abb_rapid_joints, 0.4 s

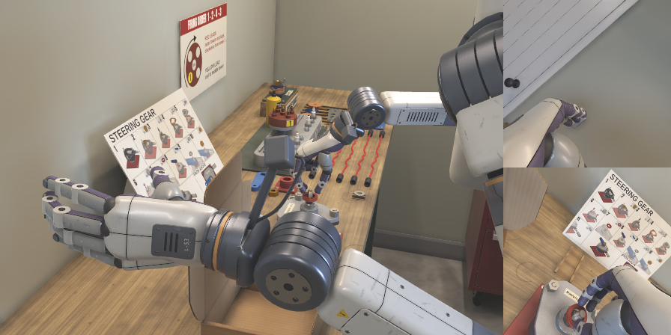R joints 12 50 -34 115 30 -59 31, 483 -245 154, 0 0 -100, 97 24 0, 17, tips 15 31 124, 23 62 125, 6 62 125, -10 40 66, -22 39 60. L joints -33 18 49 136 54 -24 75, 399 467 458, 91 -40 3, -40 -91 -9, 96, tips 15 12 123, 21 -106 124, 4 -106 125, -13 -107 122, -28 -104 102. Torso joints 927. Base. Camera -19 886 725, 46 -79 -39, -86 -51 2
T_ROB_R: MoveAbsJ [11.7,50.5,-33.7,115.0,29.8,-59.4,31.3], vmax, fine, tool0;
T_ROB_R: g_MoveTo 16.8;
T_ROB_R: Set_thumb [15.0,30.6,124.2];
T_ROB_R: Set_index [23.4,62.2,125.1];
T_ROB_R: Set_middle [6.1,62.5,125.1];
T_ROB_R: Set_ring [-9.7,40.3,65.8];
T_ROB_R: Set_little [-21.6,39.2,59.6];
T_ROB_L: MoveAbsJ [-32.6,18.4,49.4,135.5,54.2,-23.9,75.3], vmax, fine, tool0;
T_ROB_L: g_MoveTo 96.0;
T_ROB_L: Set_thumb [15.0,12.0,123.1];
T_ROB_L: Set_index [21.1,-105.6,124.2];
T_ROB_L: Set_middle [4.0,-106.2,125.3];
T_ROB_L: Set_ring [-12.6,-106.9,121.5];
T_ROB_L: Set_little [-28.2,-104.4,102.2];
Set_torso [927.1];
Set_base [0.0,0.0,0.0];

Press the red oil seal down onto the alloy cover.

T_ROB_R: MoveAbsJ [11.1,49.7,-34.2,113.4,28.8,-57.8,30.9], vmax, fine, tool0;
T_ROB_R: g_MoveTo 17.1;
T_ROB_R: Set_thumb [15.1,30.5,124.2];
T_ROB_R: Set_index [23.5,62.4,125.1];
T_ROB_R: Set_middle [6.1,62.4,124.9];
T_ROB_R: Set_ring [-9.7,40.4,65.8];
T_ROB_R: Set_little [-21.1,39.2,60.4];
T_ROB_L: MoveAbsJ [-32.5,18.3,49.4,135.5,54.2,-24.0,75.3], vmax, fine, tool0;
Set_base [-0.3,0.0,0.0];
